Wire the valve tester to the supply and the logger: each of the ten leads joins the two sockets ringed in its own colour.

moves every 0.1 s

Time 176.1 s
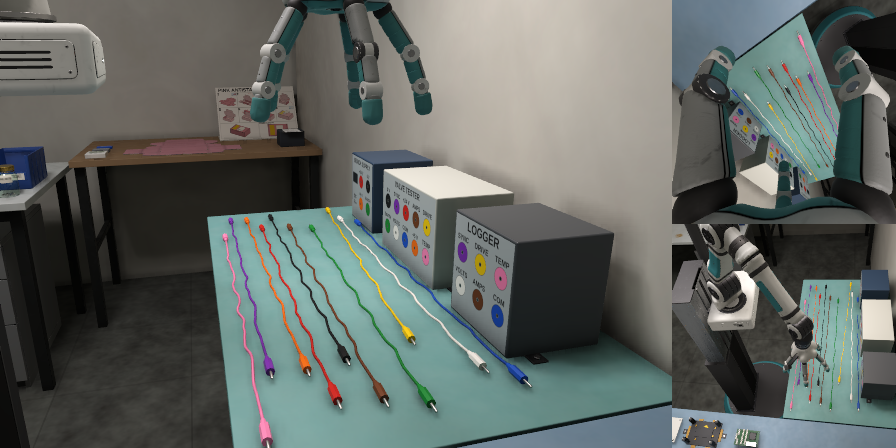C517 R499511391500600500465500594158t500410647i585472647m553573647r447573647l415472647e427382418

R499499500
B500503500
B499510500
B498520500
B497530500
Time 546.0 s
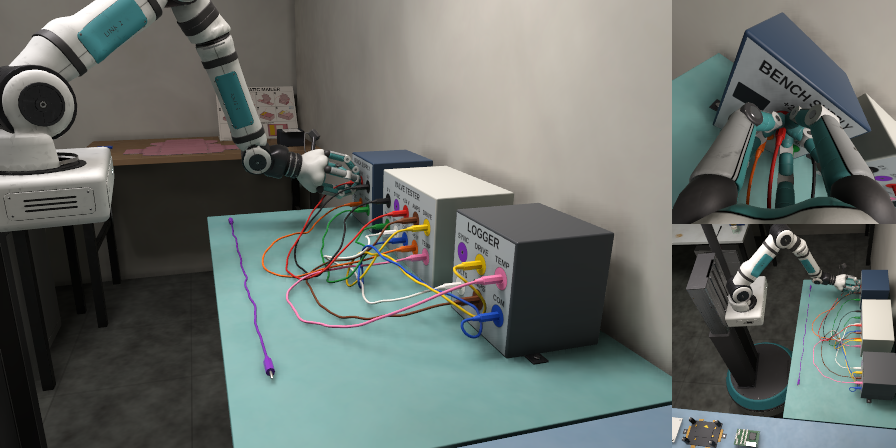C517 R512571573593529524516529406004t500492641i507499640m504508641r495513643l490493643e423463524

R516500503
hold
hold
R507499501
R501499500500500500500
R499499499
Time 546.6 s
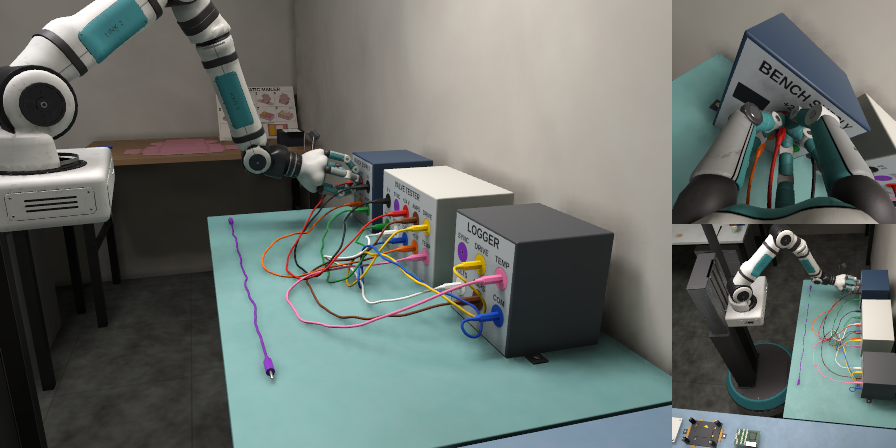C517 R511571573593529524516529406004t500492641i507499640m504508641r495513643l490493643e423462523

R499499498
hold
hold
Rt500512492i484505488m490484487r511481486l519509486
Rt500500499i499500500m500499500r500499500l501500500
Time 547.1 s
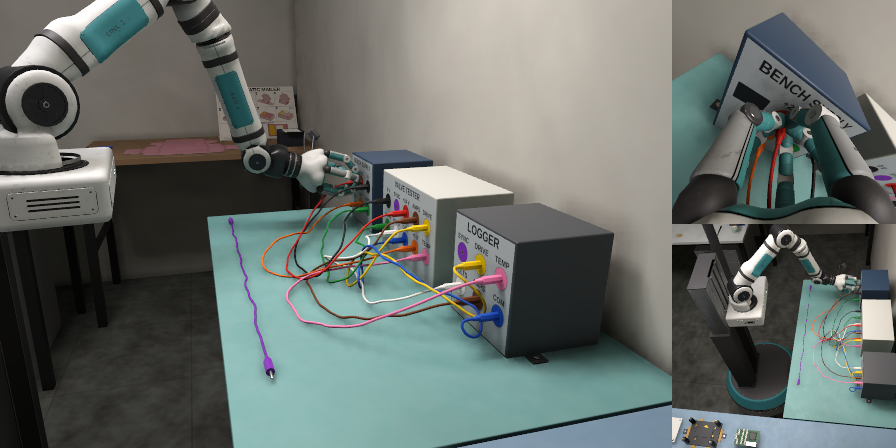C517 R511571573593529524516529406005t500492642i508499641m504508642r495513644l489493643e422462523

R498499499t500499500i500500499m500501500r500500499l500500499
R496498498i500500499r500500499l500500499
R491495497t500500499m500500499
R485491495t500493501i505498501m504504501r497502500l496501500
R480486494499499500500t500489503i509496503m506507503r494503501l493501502
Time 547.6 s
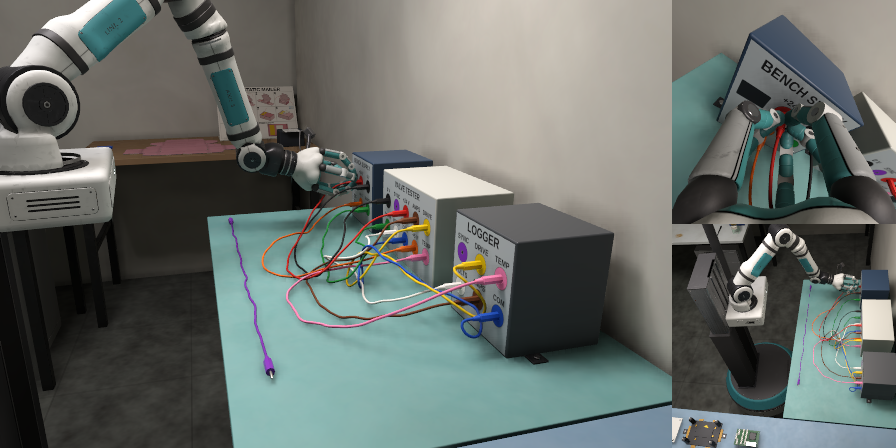C517 R508569572593529524516529406013t500488642i512497642m506511643r492517645l486491644e420459523

R476484493498498502500t500489504i509496504m507507503r493503501l493501502
R472488493495495505500i507497504m505505503l494500502
R469494493492491507500t500496501i505498502m503503501r498501501
R467499494489487509500t500498501m502502501
R466502495487484510500
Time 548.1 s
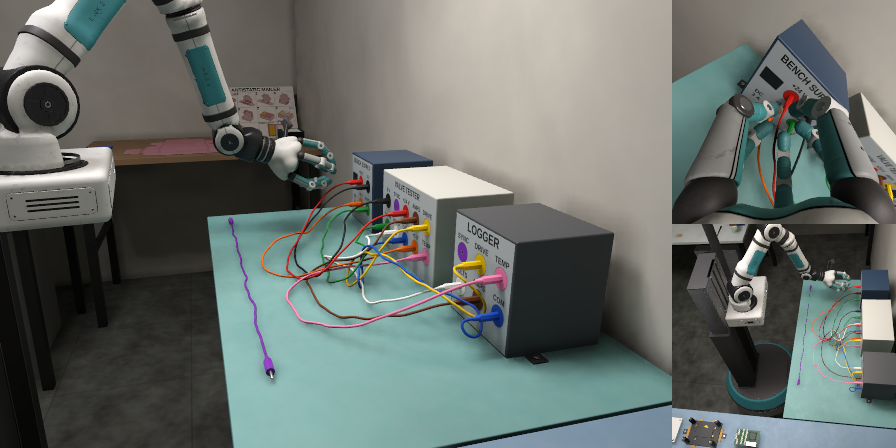C517 R492565569585541532526520405031t500477646i522493646m513518646r486519646l478492646e411447515

R466505495486482510500
R466506495485482510500
R467506496485482510500
R469506498486481509500
R470506498486481508500
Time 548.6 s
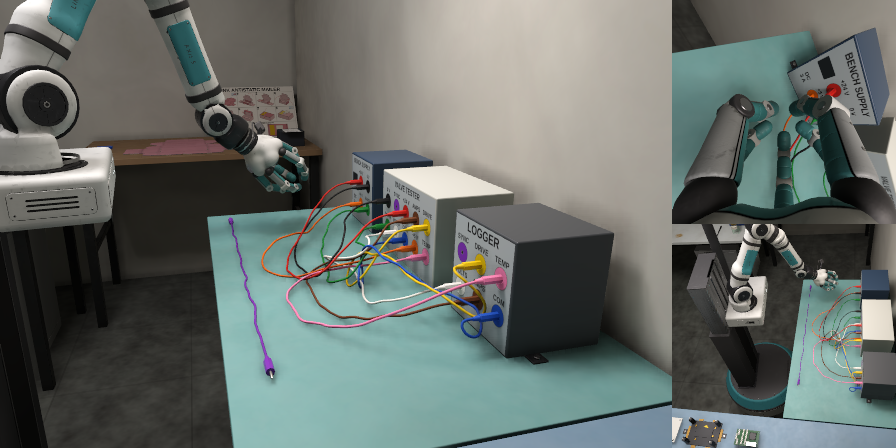C517 R473570568563565543555502417031t500476647i523493646m514519646r486519647l478492646e403439505

R470506499485481508500
R469508499485482509500
R469508500485482510500
R470508501486482511500
R470508501486483512500
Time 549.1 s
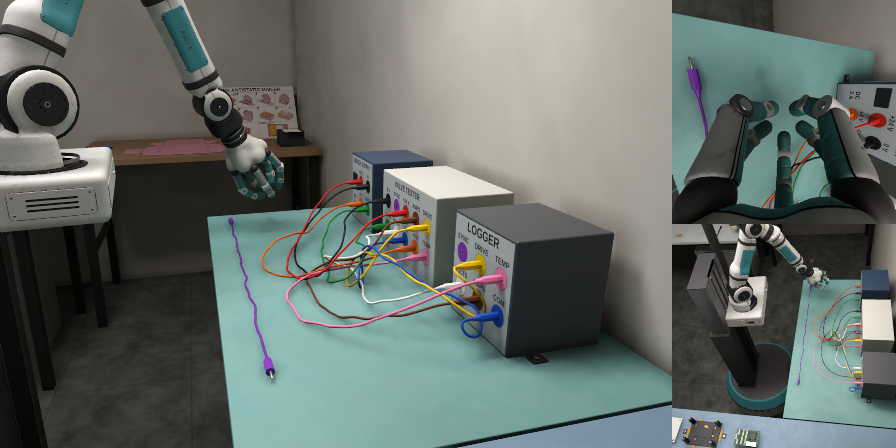C517 R456575568535585539581493441031t500476647i523493646m514519646r486519647l478492646e399436501

R471508501486483512500
R471508501486482512500
R474507501487481510500
R478506501488481509500
R481505501489481507500
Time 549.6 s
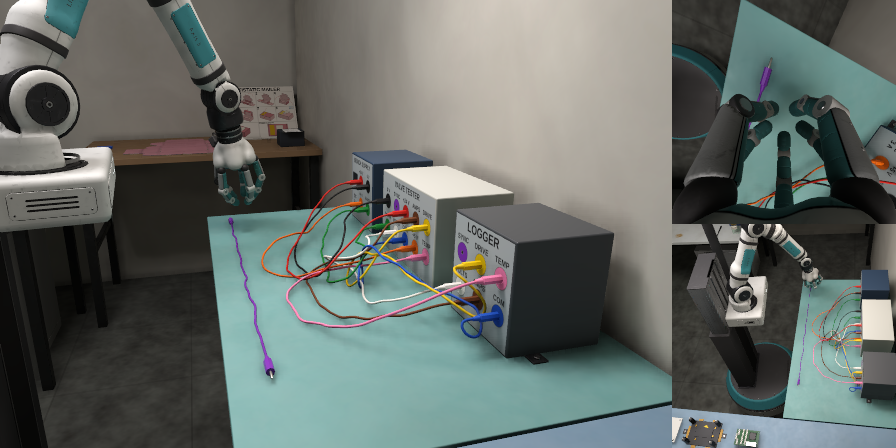C517 R441580568507597522596499473031t500476647i523493646m514519646r486519647l478492646e400438505

R484504500490483505500
R488502500492487503500
R492501499495492502500
R496500499498496501500
hold
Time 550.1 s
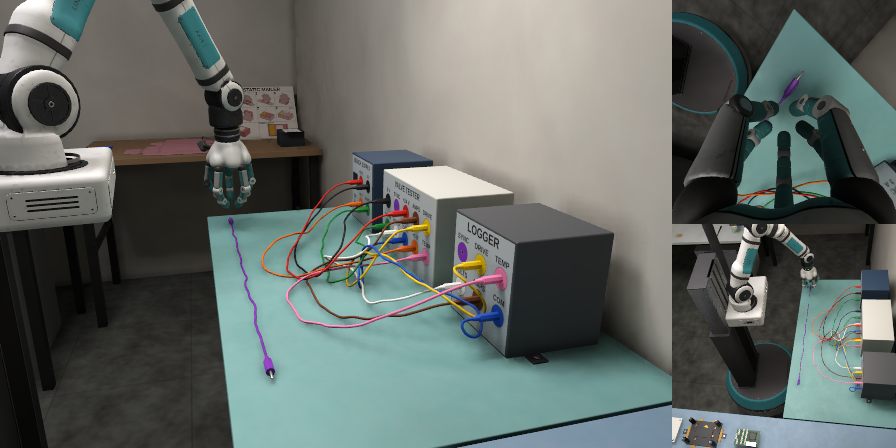C517 R435582568498599510600503494031t500476647i523493646m514519646r486519647l478492646e400440509

hold
R500499499
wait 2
R498504503
R496510508
R495518513
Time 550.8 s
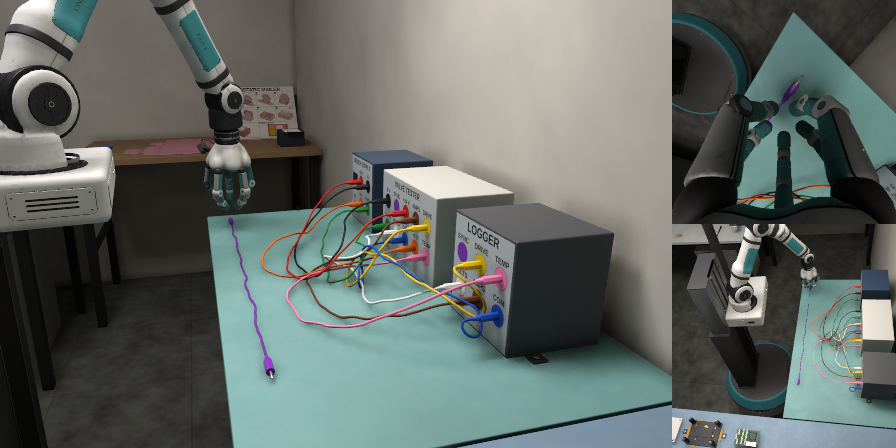C517 R434584570498599510600503494031t500476647i523493646m514519646r486519647l478492646e401441511

R494522516
R494520513
R496515508
R498510503
R499507501
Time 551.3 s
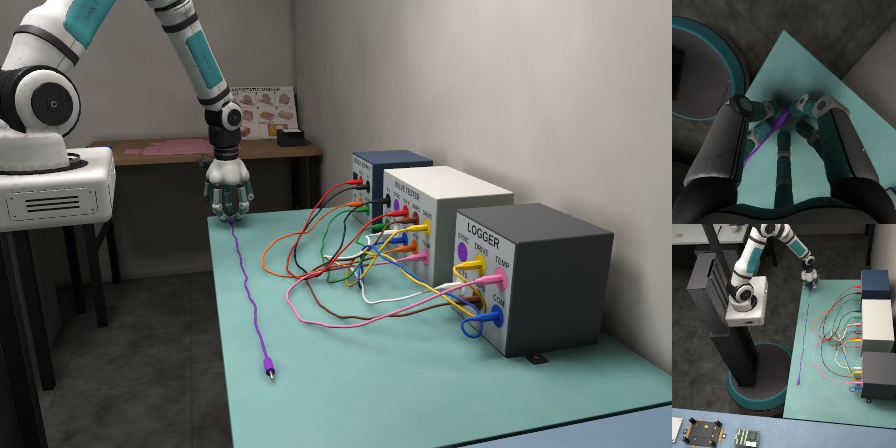C517 R432593576498599510600503494031t500476647i523493646m514519646r486519647l478492646e404447520

R500505500
R500503499t500502500i499500500m499499500r501499500l501501500
R499501500t500506500i496501500m497496500r503496500l504502500
R498500501
R498500502t500506500i496501500m497496500r503496500l504502500
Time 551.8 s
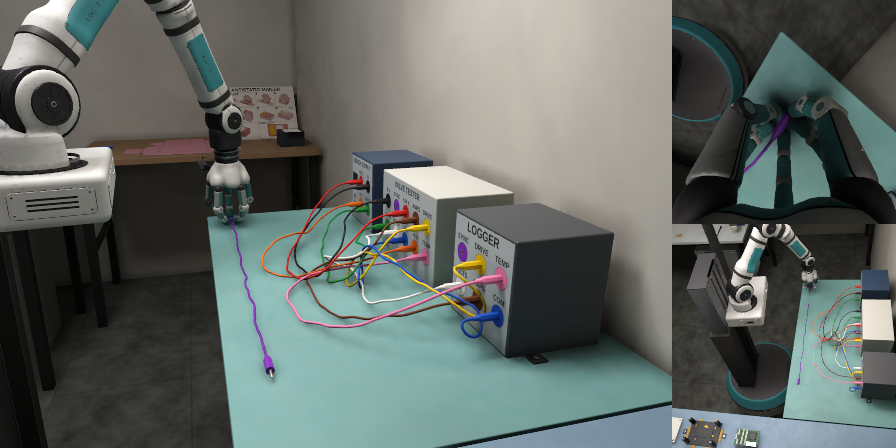C517 R432595577498599510600503494026t500480647i521493646m513517647r487518647l480493646e404449521

R498500502i496501500m497496500r500500499l500501500
Ri496501500l499500500
R499499500t500501499i499500500m499499499r501498499l502500499
R499497499t500502499i499501499m499498498r503495499l505501498
R500495498t500502499
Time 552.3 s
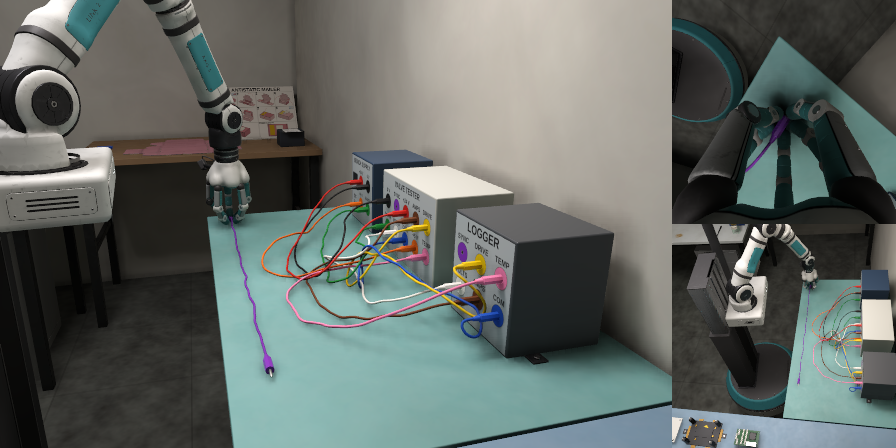C517 R432595578498599510600503494018t500485646i517494646m509512646r488516646l481493647e404449521

R500495498
hold
hold
hold
R499496499t500506497i491502495m495494496r506491494l510504495
R499493499t500513492i481506488m489485489r512482487l520508488
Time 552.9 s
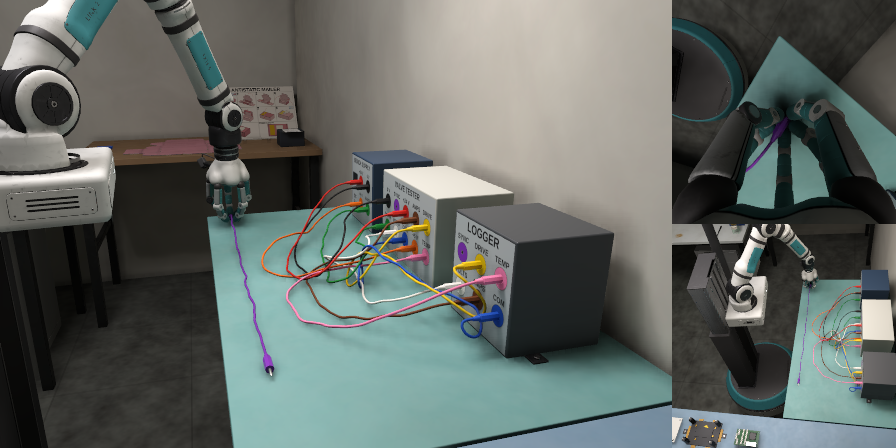C517 R432594578498599510600503494013t500487645i517495645m508511644r490515646l483493646e403448520

R500488495t500520486i471509479m484478480r518474478l529511478
R502483490t500517489i478507485m487482484r513478483l523511483
R504480483t500515490m488483486r509480485l520511485
R505481478m489483486r508480486l519511485
R504488484
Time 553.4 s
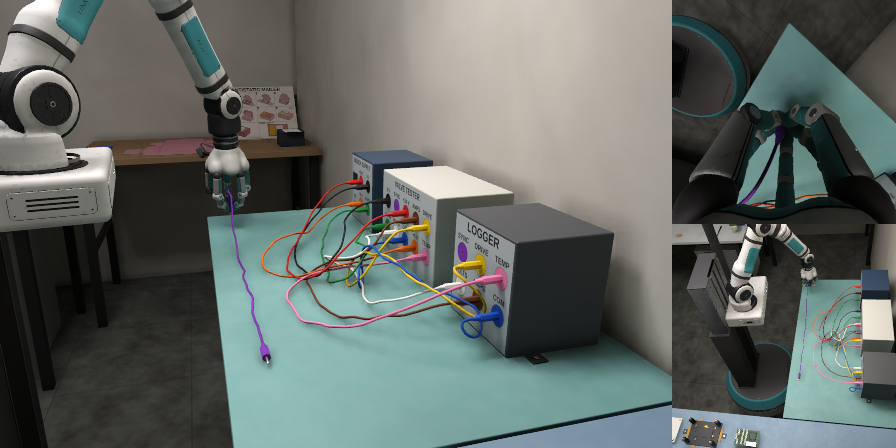C517 R433585572498599511600503494006t500490644i508497641m506508643r495512644l488493644e401442513

Rr507479486
R500499499
Rm489482485r507479485l520512485
hold
Rt500516489i482506486m488481483r508477484l521513483
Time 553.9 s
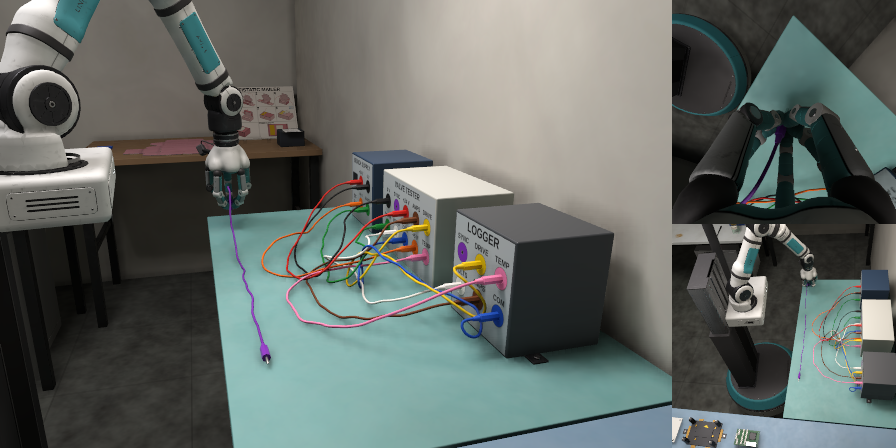C517 R434584570498599510600503494006t500490644i508497641m506508643r495512644l488493644e401441511

R502497497501502500500m488480483
R506493494502504499500t501517488i481506485m488479482r508476483l522513482
R513486488504509496500t501517488r508476482l523514481
R520480482507515494500t501517488
R526477477509519493500
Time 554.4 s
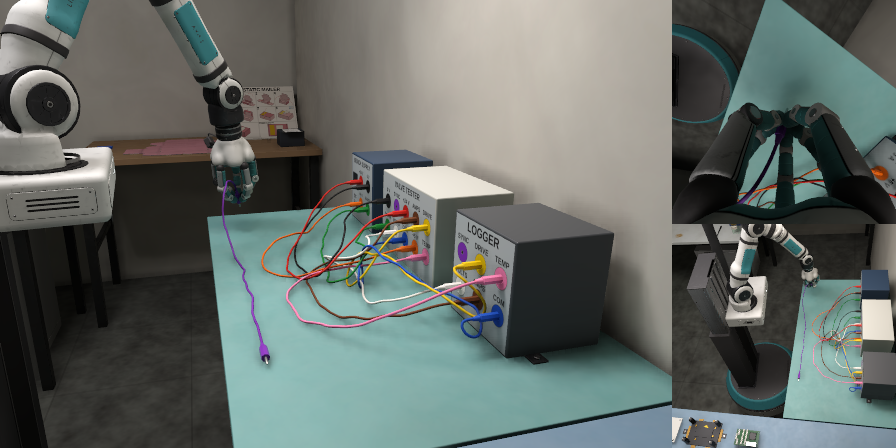C517 R441578565506598518597498477006t500490644i508497641m506508642r495512644l488494644e399437504

R529477475510520493500
R530479474510521493500t501517488r507475483
R530481473510521492500
R530483472510521492500
R530485472511521492500t501517488m489478482r507475483l522515481
